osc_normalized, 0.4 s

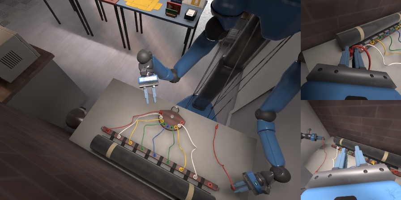R 514 -370 463, 74 52 -42, 57 -82 0, 27. L 679 210 199, 64 -54 -55, -65 -76 0, 14. Base. Camera 771 -241 1080, -38 -20 -90, -44 90 -1

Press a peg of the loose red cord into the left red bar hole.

[0.000, 0.004, -0.222, 0.000, 0.000, 0.000, 0.43, 0.005, 0.002, -0.224, 0.000, 0.000, 0.000, 0.99, 0.000, 0.000, 0.000]
